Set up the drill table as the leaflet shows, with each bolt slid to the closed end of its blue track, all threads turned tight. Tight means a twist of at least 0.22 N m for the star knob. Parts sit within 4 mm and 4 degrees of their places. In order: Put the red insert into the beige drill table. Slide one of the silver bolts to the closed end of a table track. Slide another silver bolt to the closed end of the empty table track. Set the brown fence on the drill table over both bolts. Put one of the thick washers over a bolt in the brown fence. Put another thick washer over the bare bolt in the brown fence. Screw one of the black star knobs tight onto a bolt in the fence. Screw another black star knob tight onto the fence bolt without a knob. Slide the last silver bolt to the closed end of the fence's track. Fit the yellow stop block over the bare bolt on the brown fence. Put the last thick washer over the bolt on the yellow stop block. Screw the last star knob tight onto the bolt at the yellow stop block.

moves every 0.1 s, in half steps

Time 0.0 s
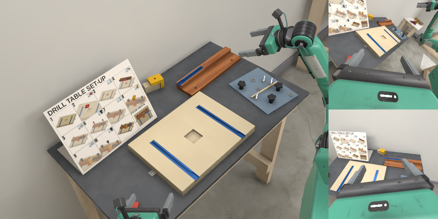C546 R561702524425546548549490586110e652755497 L473733385526539588595474483110e486772272

R501498496 L501498496
R501492496 L500492498
R503478496e500480502 L500478498e500482502
R502460498e500462500 L502462498e500466502
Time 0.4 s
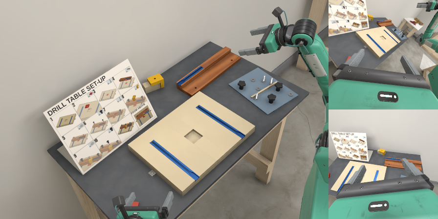C546 R561699524425546548549491586110e652753497 L473730385526539588595473483110e485770272

R503448496e500450502 L503450496e500454502
R503446496e499448504 L503448496e498454502
R501450496e500452502 L501452496e498456502
R501462496e500462498 L500462498e502462500
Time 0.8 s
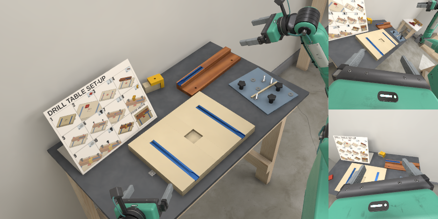C546 R561688524425546548549490586110e652743497 L473719385526539588595474483110e485760273

R501476496e501476494 L500476498e507472497
L503492496
hold
hold
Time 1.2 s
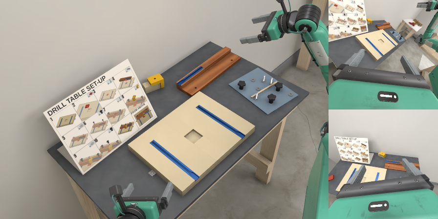C546 R561687524425546548549491586110e652740496 L473718385526539588595473483110e486757272

L500496498
hold
B500497500
B501488500
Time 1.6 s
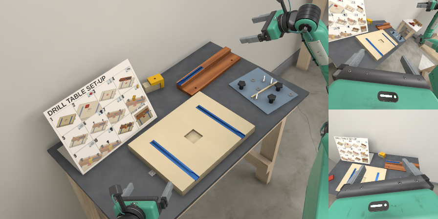C546 R561687525425546548549490586110e652740497 L473718386526538588595473483110e486757272

B502474500
B502461500
B503450500
B503443499
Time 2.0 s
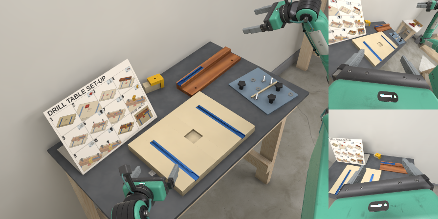C546 R567687542425546548549490586110e657740511 L479718403526538588595474483110e491757287

B504438499
B504437500
B504440500
B503443499
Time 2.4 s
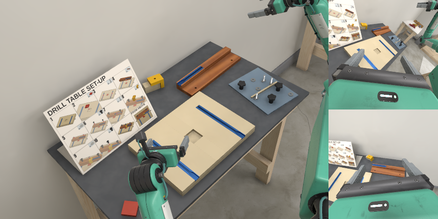C546 R576687567425546548550491586110e666740536 L487718429526539588595474483110e499757312

B502452499
B502463500
B502476500
B501489500
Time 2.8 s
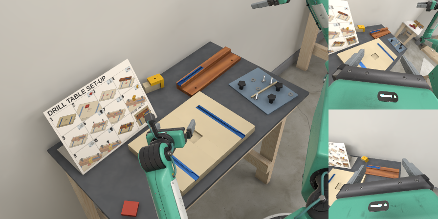C546 R581687581425546548550491586110e671740552 L492718442527539588595474483110e505757328

hold
hold
hold
hold
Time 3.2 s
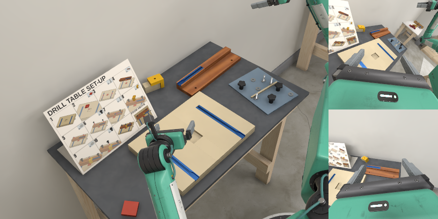C546 R581687580425546548550490586110e672740553 L492718441527539588595474483110e505757328

hold
hold
hold
R503526484498492498460 L485522483497500504474
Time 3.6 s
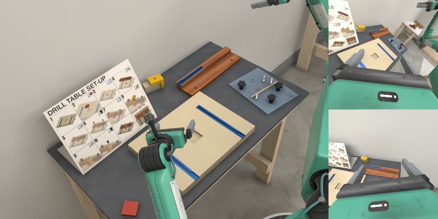C546 R581687580425546548549490587110e672740553 L492718442527539588595474483110e505757329

R504560474497484493460 L464550470495500507500
R506590464498476489460 L446576459494500509500
R507606459496470487463 L438588449494502511500
R508618453494468487500 L432598444492502513500
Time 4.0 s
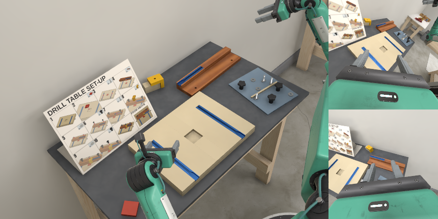C546 R582708573421553532531490594046e672755544 L480735432524545586597480483084e509760321

R508620451494466487500 L430598446489500514500
R508622451494466487500 L428600445489500514500
R510620453494466485500 L428598445492500513500e517512483
R512620453496466485500 L428598443492500513500e516514488
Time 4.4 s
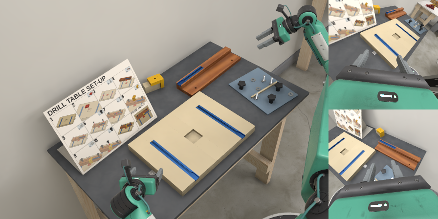C546 R584734563422562510506491599046e676771529 L464757421520552583598488484084e514762315

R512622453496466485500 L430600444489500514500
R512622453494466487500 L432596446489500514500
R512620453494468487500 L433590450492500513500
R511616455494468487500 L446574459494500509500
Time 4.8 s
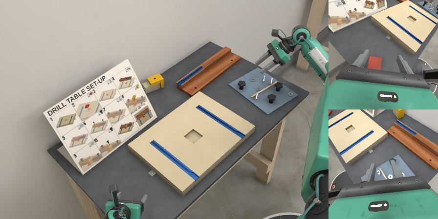C546 R586761554429569489481495598046e682779515 L450777410515559579599497484084e515763313

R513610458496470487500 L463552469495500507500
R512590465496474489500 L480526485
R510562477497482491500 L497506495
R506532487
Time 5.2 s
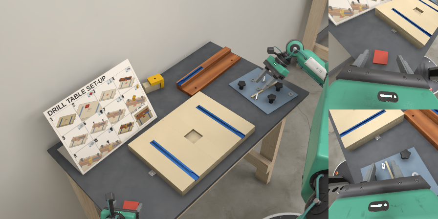C546 R588779547437574476464500593046e687780508 L446782407514561578599499484084e515764313

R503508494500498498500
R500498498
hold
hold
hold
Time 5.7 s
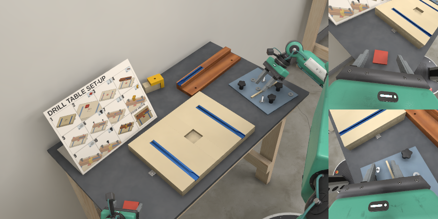C546 R588779547437574476464500593046e687780508 L446782407514561578599499484084e515764313

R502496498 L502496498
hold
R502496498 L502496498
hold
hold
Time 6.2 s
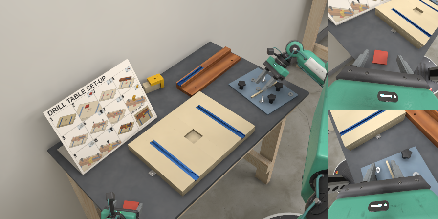C546 R588779547437574476464500593046e687780508 L446782407513561578599499484084e515764313

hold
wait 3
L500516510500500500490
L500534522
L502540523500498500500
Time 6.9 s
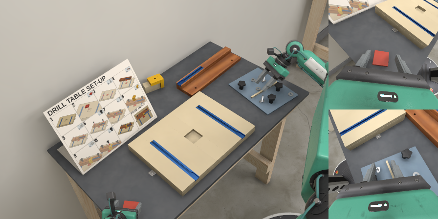C546 R588779547437574476464500593046e687780508 L446787410513561578599498484074e515765315

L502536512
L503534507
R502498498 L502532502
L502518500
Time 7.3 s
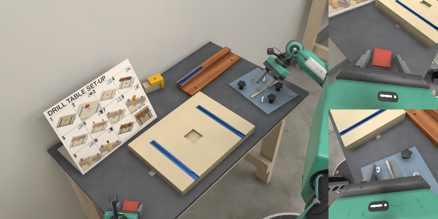C546 R588779547437574476464500593046e687780508 L446794411513561578599498485074e517767317

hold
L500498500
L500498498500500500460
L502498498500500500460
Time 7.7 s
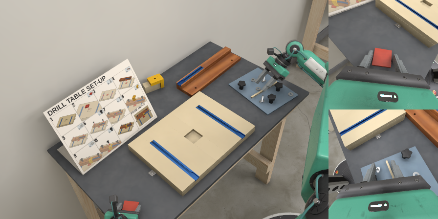C546 R588779547437574476464500593046e687780508 L446794411513561578599498485055e517768318

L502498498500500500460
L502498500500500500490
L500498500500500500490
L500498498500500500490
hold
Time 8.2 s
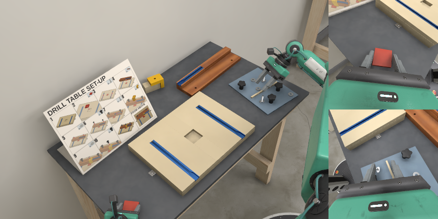C546 R588779547437574476464500593046e687780508 L446794411513561578599498485055e517768318

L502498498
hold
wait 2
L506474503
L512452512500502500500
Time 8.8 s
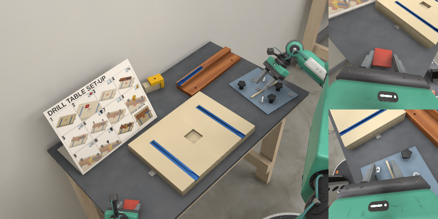C546 R588779547437574476464500593046e687780508 L447791412513561578599498485055e516767317

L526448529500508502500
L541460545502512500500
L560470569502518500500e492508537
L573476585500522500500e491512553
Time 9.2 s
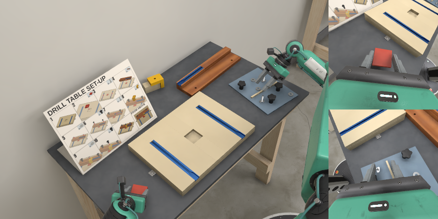C546 R588779547437574476464500593046e687780508 L457783424521561577597499474055e514766321

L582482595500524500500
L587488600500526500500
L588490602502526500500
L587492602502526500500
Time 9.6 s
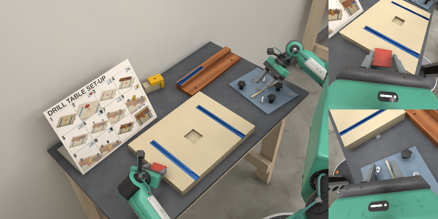C546 R588779547437574476464500593046e687780508 L474781446535561572590499457055e512768334

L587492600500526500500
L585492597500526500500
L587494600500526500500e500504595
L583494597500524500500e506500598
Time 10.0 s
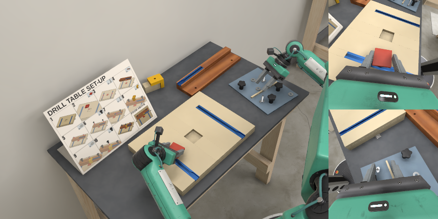C546 R588779547437574476464500593046e687780508 L492781468548561563580498440055e511769353

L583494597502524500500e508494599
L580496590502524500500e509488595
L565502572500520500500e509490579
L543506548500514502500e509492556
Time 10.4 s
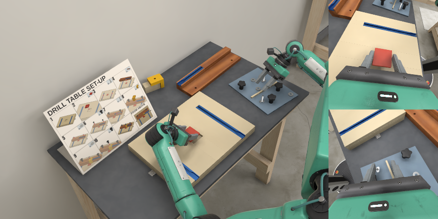C546 R588779547437574476464500593046e687780508 L507781487558561555569499428055e512767372

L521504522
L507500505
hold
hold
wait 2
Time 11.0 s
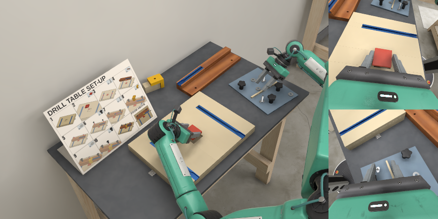C546 R588779547437574476464500593046e687780508 L509781488558561554568499427055e513767376

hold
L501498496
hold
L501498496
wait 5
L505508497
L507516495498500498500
